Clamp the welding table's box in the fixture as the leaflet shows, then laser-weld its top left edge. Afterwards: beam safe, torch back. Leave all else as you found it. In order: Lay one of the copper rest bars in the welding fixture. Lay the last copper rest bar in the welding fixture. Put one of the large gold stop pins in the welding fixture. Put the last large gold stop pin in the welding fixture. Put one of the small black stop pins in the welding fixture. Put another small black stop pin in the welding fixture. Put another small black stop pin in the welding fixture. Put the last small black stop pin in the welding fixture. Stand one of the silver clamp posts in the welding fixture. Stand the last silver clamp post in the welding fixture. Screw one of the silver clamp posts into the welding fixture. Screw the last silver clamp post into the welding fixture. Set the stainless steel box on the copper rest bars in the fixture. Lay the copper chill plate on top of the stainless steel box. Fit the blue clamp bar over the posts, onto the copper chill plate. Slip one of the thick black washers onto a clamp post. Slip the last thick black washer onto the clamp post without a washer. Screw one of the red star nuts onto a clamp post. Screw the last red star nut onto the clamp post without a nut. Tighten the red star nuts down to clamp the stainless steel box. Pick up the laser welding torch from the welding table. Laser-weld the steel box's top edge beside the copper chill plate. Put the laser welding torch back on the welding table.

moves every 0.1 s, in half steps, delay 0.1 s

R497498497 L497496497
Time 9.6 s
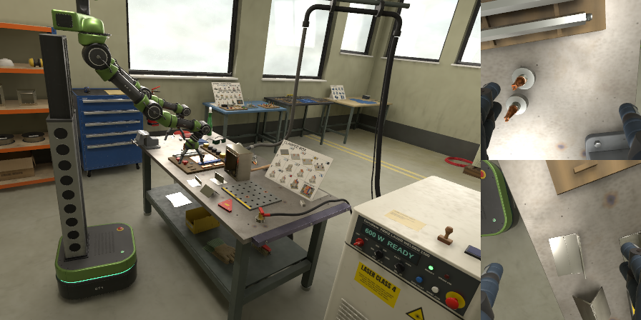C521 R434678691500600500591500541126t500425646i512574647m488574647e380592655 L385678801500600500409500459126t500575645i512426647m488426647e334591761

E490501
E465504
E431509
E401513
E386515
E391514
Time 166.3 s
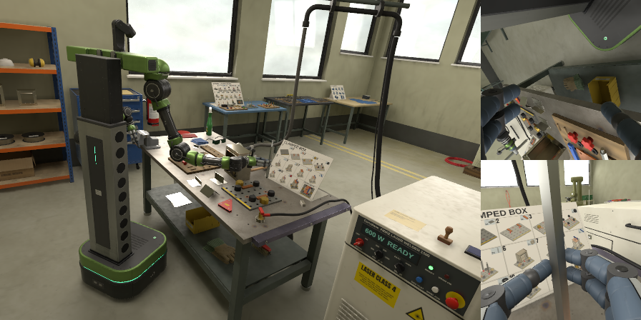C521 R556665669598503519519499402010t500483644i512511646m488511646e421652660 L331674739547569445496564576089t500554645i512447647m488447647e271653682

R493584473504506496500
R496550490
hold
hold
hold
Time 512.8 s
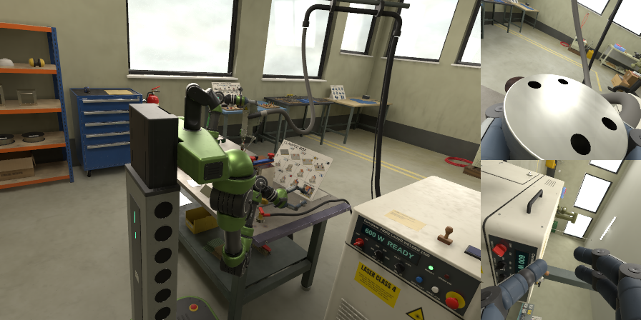C521 R584651557596499528491404527029t500476646i512523647m488523647e512703498 L524580699574527561567468433020t500530644i512496641m488490641e462648642

R450452640557482529500
R446452639554482532500
R443452636548482537500 L498488491494502500500
R439452635544482538500
R437452635537480540500 L498488491493504502500
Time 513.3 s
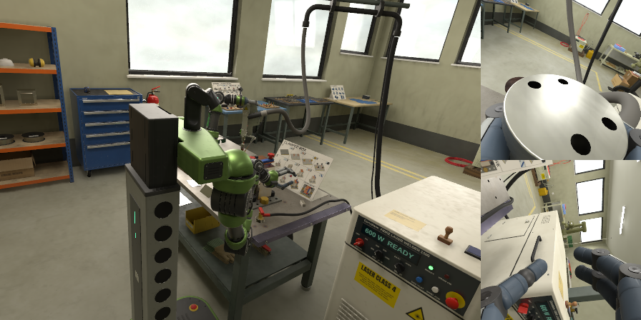C521 R573642587592506539512401488029t500476646i512523647m488523647e513692519 L525580699574527562567468433020t500530644i512496641m488490641e462648642

R433452634533480541500
R430454631528478544500
R424456629524478545500 L496490493494502500500
R418460626517476546500
R413466622513476547500
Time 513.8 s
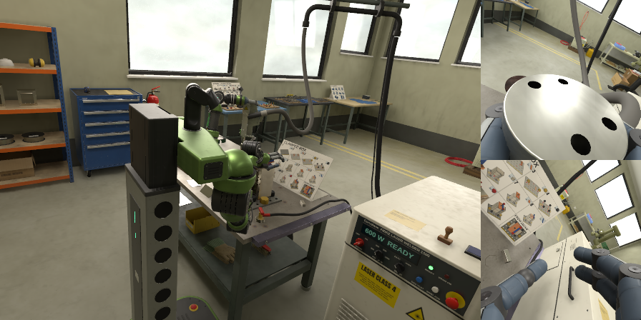C521 R558634616581523553543414472030t500476646i512523647m488523647e512676536 L525580699574528561567468433020t500530644i512496641m488490641e462648642

R406474618506474549500
R401482613502474550500
R392494607495472550500
R386506599491472551500
R380520589487472552500
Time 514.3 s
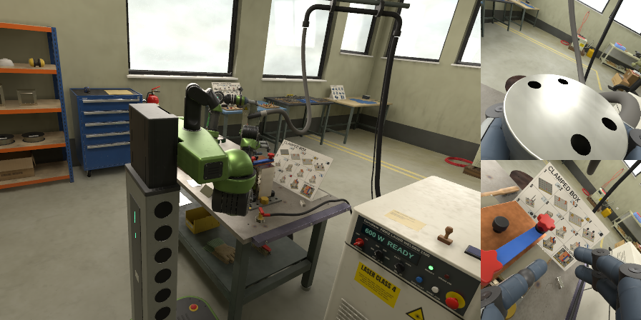C521 R537631642559547566574435480030t500476646i512523647m488523647e511659548 L525580699574528561567468433020t500530644i512496640m488490641e462648642

R377530578482474553500
R381536563481476551500
R391536547480478545500
R425526526486484530500
R461512509494492517500
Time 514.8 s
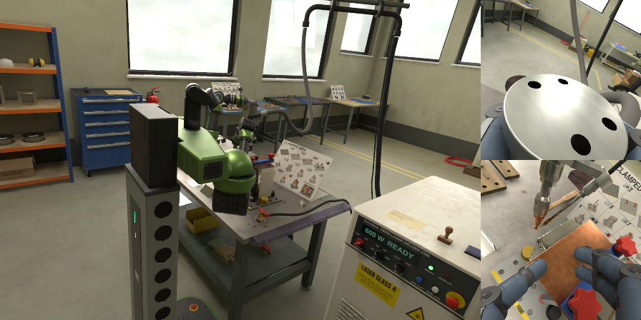C521 R513639657527571565593464501030t500476646i512523647m488523647e508647554 L525580699574528561567468433020t500530644i512496640m488490641e462648642

hold
hold
hold
hold
hold
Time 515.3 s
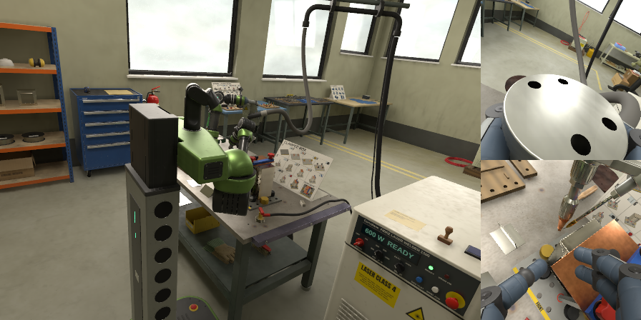C521 R510640658522573564595468503030t500476646i512523647m488523647e508646554 L525580699574528561567468433020t500530644i512496640m488490641e462648642

hold
R500494494 L496488493
hold
R498492493
R498494493
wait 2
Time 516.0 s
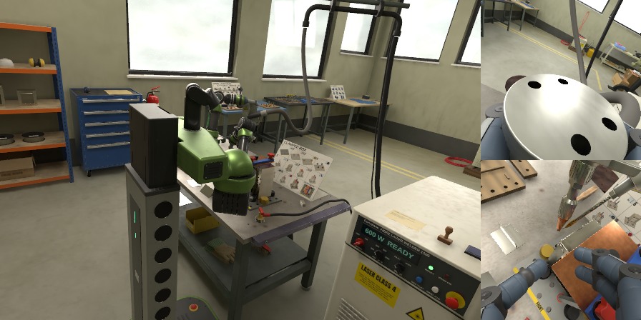C521 R509639658522573565595468503030t500476646i512523647m488523647e508646554 L524580699574528561567468433020t500530644i512496640m488490641e462648642

R528482462511506499500
R559468430521514497500
R590464397530520497500
R602472384532522498500
R608486377528520495500 L496488491
R610500375524518494500 L496490491
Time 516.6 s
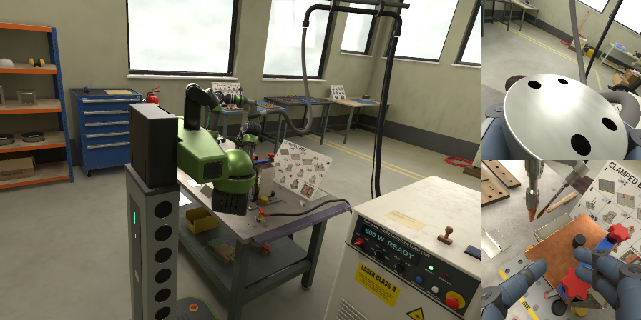C521 R524634643530562573594468488030t500476646i512523647m488523647e516663545 L525580699574528561567468433020t500530644i512496640m488490641e462648642

R610512377523516491500 L499492487
R612522378519514490500 L502496482
R612530378517512490500 L508496477
R611534380514512487500 L510498478
R609540379512510486500 L512496485
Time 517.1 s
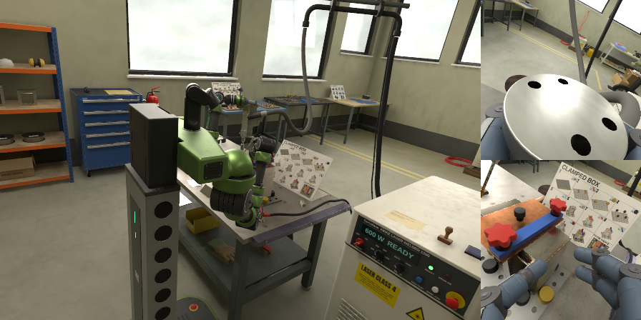C521 R548638618541548577590465474030t500476646i512523647m488523647e526681528 L525581697574528561567468433020t500530644i512496640m488490641e463649641

R607542381510510486500 L513494491
R605544380508508485500 L513492497
R603546380508508485500 L512490501
R603546380506506483500 L512488503
R601548379506506483500 L514488503
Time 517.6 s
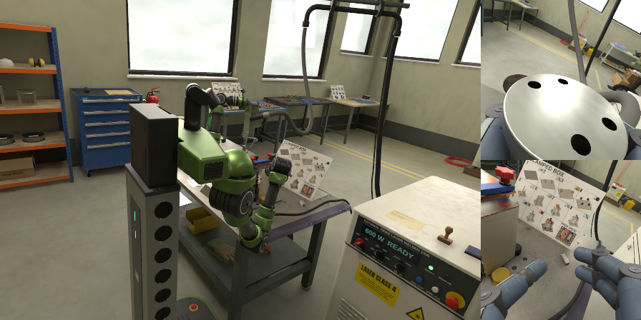C521 R570647594550538578584458466030t500476646i512523647m488523647e532694506 L529582697574528561567468433020t500530644i512496640m488490641e465649640

R601548379506506483500 L514488503
R599550377506508485500 L514490503
R599550377506508485500 L513490505
R597552378504508484500 L514490503
R599552379504508484500 L514488503
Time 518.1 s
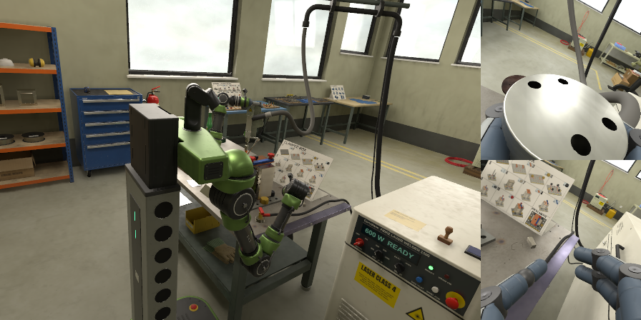C521 R592658569557528577577450461030t500476646i512523647m488523647e531702486 L532582700574528561567468433020t500530644i512496640m488490641e466648640

R599552379506508485500 L514488503
R601552379506510485500 L514488503
R598552381506510485500 L514488503
R600552381506510485500 L514488503
R600552381506512485500 L514488503
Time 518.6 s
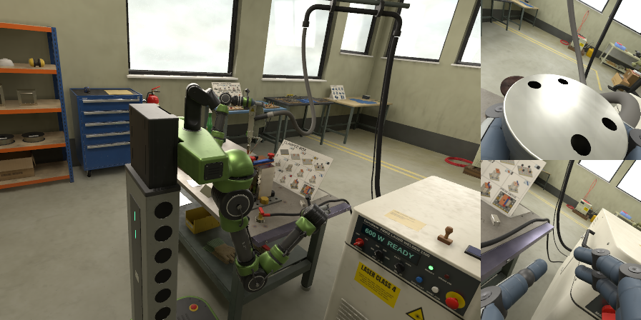C521 R613669545564519574569444455030t500476646i512523647m488523647e528705473 L536582702574528561567468433020t500530644i512496640m488490641e468647640

R600554381506512485500 L514490503
R600554381504512484500 L514490503
R600554381502512484500 L513490505
R600552381502512484500 L513488505
R600550381502512486500 L513488505
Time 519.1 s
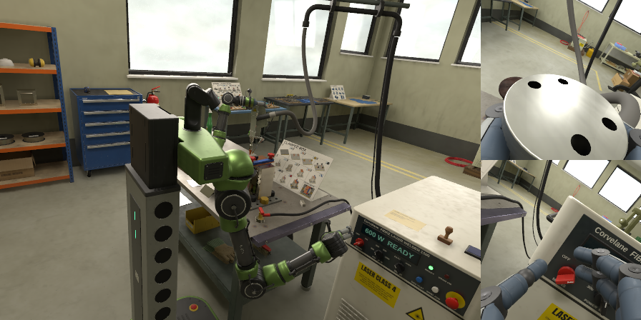C521 R635680521571509570559438448030t500476646i512523647m488523647e530705466 L539582705574528561567468433020t500530644i512496640m488490641e470645640

R601550379500512485500 L512486503
R599550377497512487500 L512488503
R595548378497512487500 L514488502
R588544382497512489500 L514490503
R574538395497510489500 L514488503
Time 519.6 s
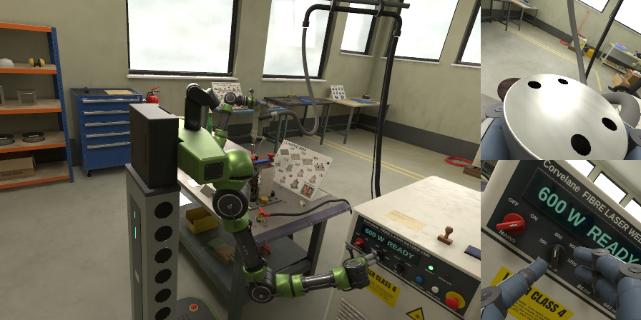C521 R656691496577502564548432444030t500476646i512523647m488523647e541700459 L542582707574528561567468433020t500530644i512496640m488490641e472643640

R550524426496508493500 L514488503
R522512460 L512488503
L506488500
hold
hold
